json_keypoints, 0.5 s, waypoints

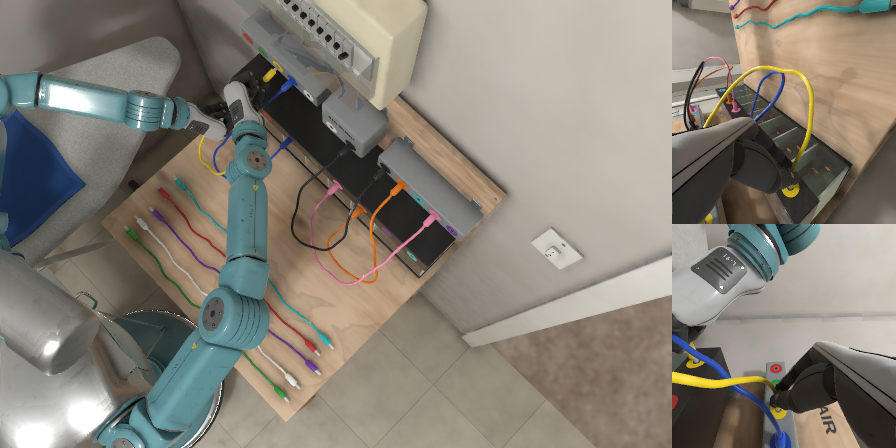R 730 106 265, 79 21 -58, 7 90 42, 0, tips 14 39 126, 16 54 126, 6 44 67. L 672 168 129, 77 24 -59, -8 95 29, 0, tips 15 -37 125, 17 -53 126, 7 -44 68. Base. Camera 419 -418 1486, 17 17 -97, 71 -71 0
{"right": {"points": [635.2, 80.7, 334.6, 728.9, 97.0, 260.7, 730.2, 115.1, 269.1], "thumb": [14.5, 38.6, 125.6], "index": [16.4, 53.8, 126.2], "middle": [6.3, 43.6, 67.3]}, "left": {"points": [578.9, 139.5, 199.7, 671.0, 178.0, 132.4, 672.5, 159.0, 126.5], "thumb": [14.8, -36.7, 125.0], "index": [16.6, -53.2, 126.1], "middle": [6.6, -43.6, 67.8]}, "base": [0.0, 0.0, 0.000]}

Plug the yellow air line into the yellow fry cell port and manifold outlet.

{"right": {"points": [640.8, 82.2, 337.1, 734.4, 96.8, 262.6, 736.0, 115.4, 271.2], "thumb": [15.5, 49.8, 122.3], "index": [17.9, 43.7, 123.6], "middle": [6.3, 43.6, 68.3]}, "left": {"points": [584.9, 139.1, 202.0, 676.6, 178.1, 134.4, 678.3, 158.9, 128.6], "thumb": [16.2, -46.1, 122.7], "index": [18.0, -44.0, 123.4], "middle": [6.6, -43.7, 68.7]}}
